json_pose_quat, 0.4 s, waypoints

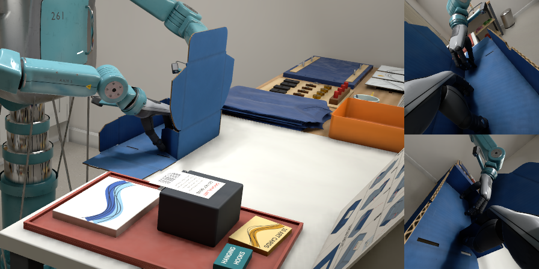R 505 -98 822, 25 17 -95, 40 88 26, 5, tips 16 37 124, 20 58 126, 4 57 125. L 511 35 817, 0 0 -100, -33 94 -1, 66, tips 16 -6 125, 20 -88 126, 4 -85 125. Base. Camera 1071 -1217 1281, -37 87 -32, 90 42 9
{"right": {"position": [0.505, -0.098, 0.822], "rotation": [0.105, 0.221, 0.963, 0.113], "gripper": 0.005, "thumb": [0.016, 0.037, 0.124], "index": [0.020, 0.058, 0.126], "middle": [0.004, 0.057, 0.125]}, "left": {"position": [0.511, 0.035, 0.817], "rotation": [0.002, -0.166, 0.986, -0.003], "gripper": 0.066, "thumb": [0.016, -0.006, 0.125], "index": [0.020, -0.088, 0.126], "middle": [0.004, -0.085, 0.125]}, "base": [0.000, 0.000, 0.000]}

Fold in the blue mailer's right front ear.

{"right": {"position": [0.496, -0.117, 0.838], "rotation": [0.047, 0.071, 0.996, 0.001], "gripper": 0.054, "thumb": [0.015, 0.010, 0.124], "index": [0.021, 0.083, 0.125], "middle": [0.004, 0.083, 0.125]}, "left": {"position": [0.510, 0.038, 0.804], "rotation": [-0.001, -0.166, 0.986, 0.002], "gripper": 0.049, "thumb": [0.016, -0.019, 0.125], "index": [0.021, -0.080, 0.126], "middle": [0.004, -0.083, 0.125]}}
